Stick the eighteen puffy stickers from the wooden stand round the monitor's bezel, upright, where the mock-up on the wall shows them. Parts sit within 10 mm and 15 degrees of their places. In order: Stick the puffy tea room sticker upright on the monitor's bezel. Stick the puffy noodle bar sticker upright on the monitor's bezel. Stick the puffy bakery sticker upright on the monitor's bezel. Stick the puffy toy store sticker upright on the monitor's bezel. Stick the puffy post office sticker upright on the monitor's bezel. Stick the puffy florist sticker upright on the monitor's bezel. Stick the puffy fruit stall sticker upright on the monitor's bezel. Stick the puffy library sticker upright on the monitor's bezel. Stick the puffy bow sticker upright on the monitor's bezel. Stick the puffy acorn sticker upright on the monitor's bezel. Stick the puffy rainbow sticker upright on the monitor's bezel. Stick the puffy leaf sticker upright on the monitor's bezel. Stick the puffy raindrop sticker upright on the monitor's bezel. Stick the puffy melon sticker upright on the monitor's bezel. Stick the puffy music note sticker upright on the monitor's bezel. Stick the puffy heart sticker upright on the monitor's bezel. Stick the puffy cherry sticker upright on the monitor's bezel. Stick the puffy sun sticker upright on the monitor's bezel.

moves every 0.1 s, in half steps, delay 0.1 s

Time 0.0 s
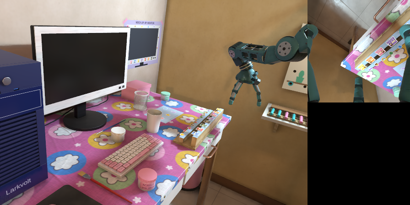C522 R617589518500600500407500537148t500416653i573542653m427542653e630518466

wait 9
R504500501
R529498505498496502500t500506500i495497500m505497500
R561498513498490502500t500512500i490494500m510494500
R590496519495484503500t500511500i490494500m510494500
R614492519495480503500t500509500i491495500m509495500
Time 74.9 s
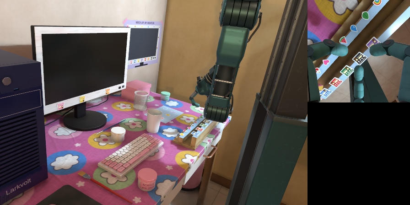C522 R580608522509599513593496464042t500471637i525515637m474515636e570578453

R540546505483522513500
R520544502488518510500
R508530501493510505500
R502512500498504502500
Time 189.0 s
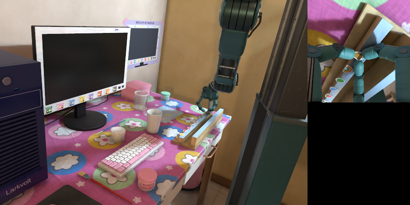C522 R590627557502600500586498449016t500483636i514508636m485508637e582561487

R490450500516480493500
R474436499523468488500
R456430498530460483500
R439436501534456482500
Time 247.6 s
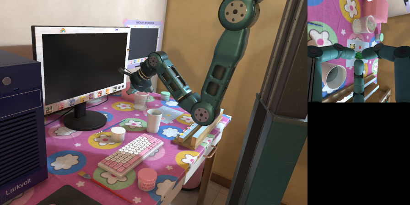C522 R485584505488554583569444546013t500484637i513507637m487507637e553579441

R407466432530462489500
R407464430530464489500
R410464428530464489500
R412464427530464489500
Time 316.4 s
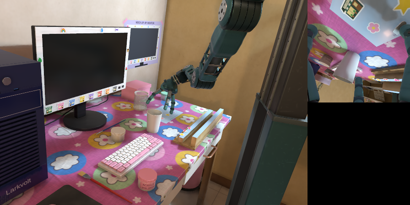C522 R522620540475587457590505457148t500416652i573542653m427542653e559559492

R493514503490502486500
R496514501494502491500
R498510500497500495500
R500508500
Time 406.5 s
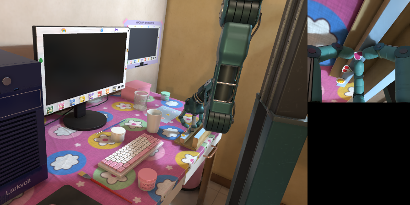C522 R558628500502600499585498447017t500482636i514508637m486508637e562579427

hold
hold
R500496500
R498490500502498500500
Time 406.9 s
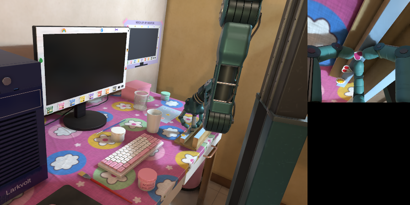C522 R558628500502600499585498447017t500482636i514508637m486508636e562579427

R492470501507492495500
R482448499510482488500
R464432497516470481500
R443426498520460479500
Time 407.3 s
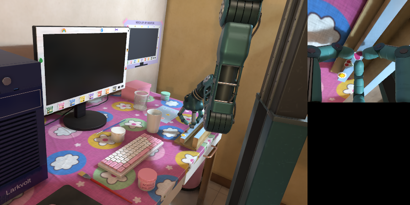C522 R556620500508600505589495455017t500482636i514508637m486508636e564579425

R424432494522452480500
R412440492524450482500
R404446490525450484500
R403448488525450486500
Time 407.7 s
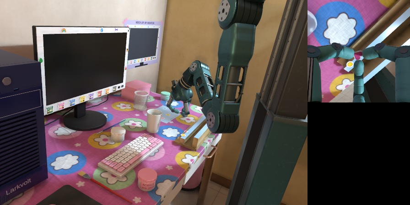C522 R539605499517595527598486488017t500482636i514508637m486508636e568579428

R401450484527450487500
R400450481527450489500
R400450477528452489500
R401448475528454489500
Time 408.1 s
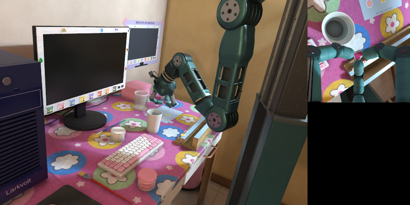C522 R517594497512585552595475520017t500482637i514508637m486508636e566579435

R402446470530454489500
R405446466530456489500
R407444462530456489500
R408442458532458490500
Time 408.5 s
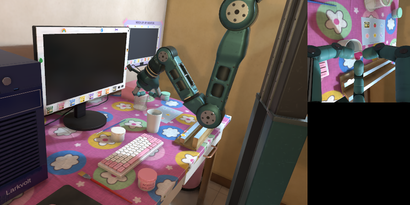C522 R496581491498569572581459542017t500482637i514508637m486508636e555579440

R411442455532460490500
R411442455532460490500
R411442453532460490500
R411440451532460492500
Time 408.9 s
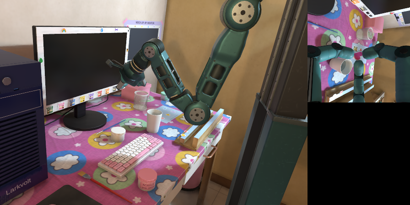C522 R475568481478551584562441552017t500482637i514508637m486508636e542577438

R414440447532462490500
R414438447534462490500
R414438447534464490500
R417438446534464490500
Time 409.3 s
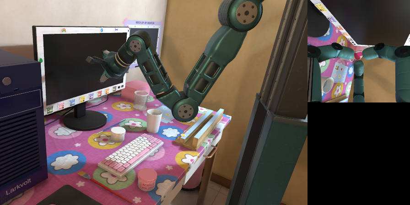C522 R456554470457531585542424549017t500482637i514508637m486508636e529572433

R417438446535464488500
R417438446537464489500
R417438446537464489500
R418440448537464489500
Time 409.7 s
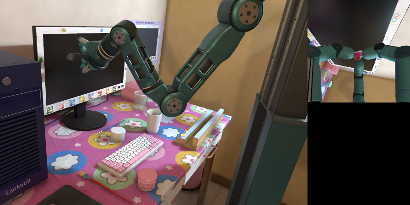C522 R436540458437514577523409535017t500482637i514508637m486508636e517565427

R417442454537466489500
R419448463535468488500
R424460480530472489500
R431474497526476491500
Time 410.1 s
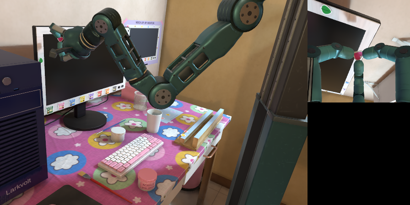C522 R418528448421502561508401513017t500482637i514508637m486508636e507557425

R443486510522482492500
R459492515515488495500
R478496510507492497500
hold
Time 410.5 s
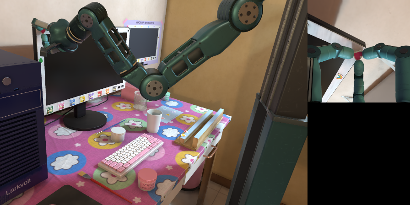C522 R407525450414498552502400500017t500482637i514508637m486508636e503554428

hold
hold
R496502501
R491502504
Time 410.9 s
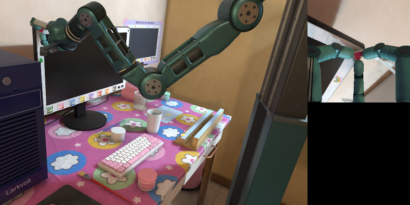C522 R406525450414498551502400500017t500482637i514508637m486508636e503554428

R491500506
R495500505
R498500502
hold
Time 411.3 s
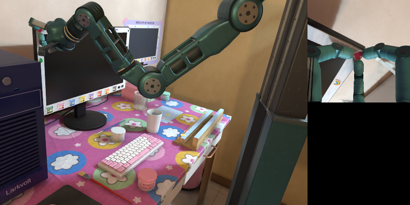C522 R405525451414499551502400500017t500482637i514508637m486508636e502553428

hold
Rt500505497i496499497
Rt500507496i493497495m505497497
Rt500509495i490495493m509495495
R500500502t500508495i490495493m510495494
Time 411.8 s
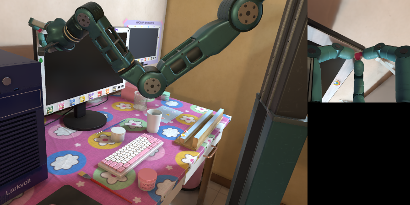C522 R405525451414498551502400500017t500483636i514508636m485509637e502553428

R495500503i489495493m510495493
R493500505i489495493m510495493
R493500505502500500500i489495493m510495493
Ri489495493m510495493
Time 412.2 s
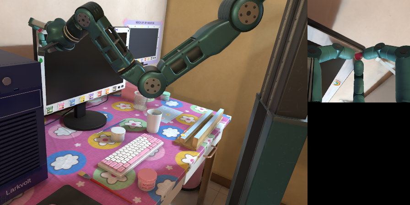C522 R405525451414498551502400500017t500483636i514508636m485509637e502553428

Ri489495493m510495493
Ri489495493m511495493
R498502502i489496493m511495493
Ri489496493m511495493
Ri489496493m511495493
Ri489496493m511495493
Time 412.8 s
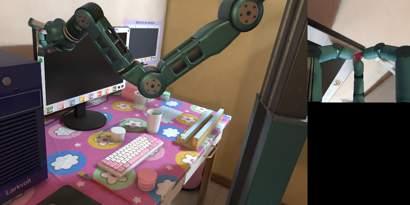C522 R404525451414498551502400499017t500483636i514508636m485509637e502553428

R498500500i489496493m511495493
Ri489496493m511495493
Ri489496493m511495492
Ri489496493m511495492
Ri489496494m511495493
R498500502t500504498i495498497m505498497
R495500503t500499500i499500500m500500501
R493500505i501501500m499501500
Rt500499500
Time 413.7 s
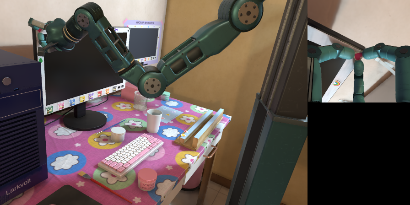C522 R404525451414498551502400499017t500482636i514508637m485508637e502553428

R496500501t500499500
R500502500
hold
R500500500
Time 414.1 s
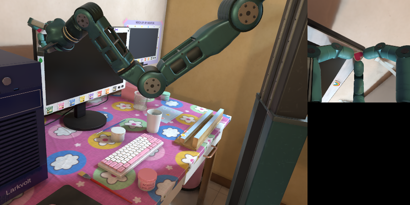C522 R404525451414498551502400499019t500482636i515509636m485509636e502553428

Rm498501501
hold
Rm498501501
hold
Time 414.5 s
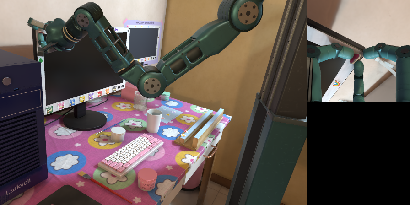C522 R404525451414498551502400499020t500482636i515509636m484509637e502553428

hold
Rm499501501
hold
Rm499500502
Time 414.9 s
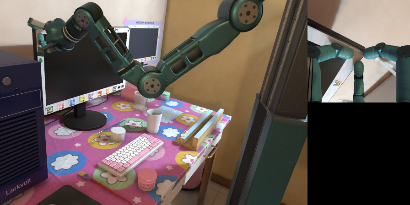C522 R404525451414498551502400499020t500482636i515509636m484509637e502553428

hold
Rt500498500i502501500m497502502
R502500498t500492500i507504500m491505501
R509502496498500500500t500491500i509505500m488507500
R529506487494502499500t500493500m491505499
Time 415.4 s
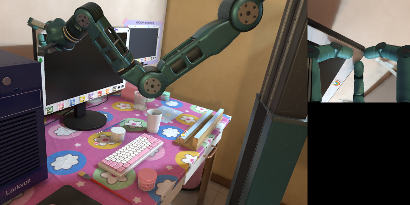C522 R405525451414498551502400499030t500477636i519511636m479512638e503553428

R549510477486506497500m498501498
R559534478474512495500
R561560491463518493500
R548584507455522490500
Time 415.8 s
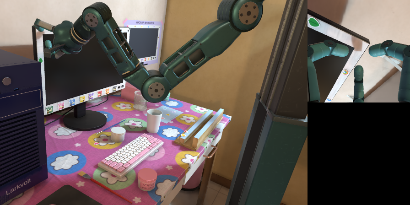C522 R415531447417508556500401513041t500472636i524514637m475515636e508558426

R533598518454526487500
R527604521454528487500
R527604519454528487500
R529600518452528485500
